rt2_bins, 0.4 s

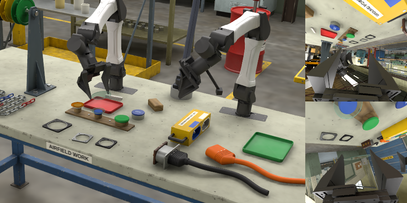R 440 -196 129, 40 66 -63, -78 61 14, 71. L 365 109 170, 28 -71 -65, 95 32 5, 75. Camera 2059 619 876, -86 -32 -39, -37 93 6

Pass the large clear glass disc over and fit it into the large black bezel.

0 144 97 127 106 147 64 19 109 179 135 125 126 173 0
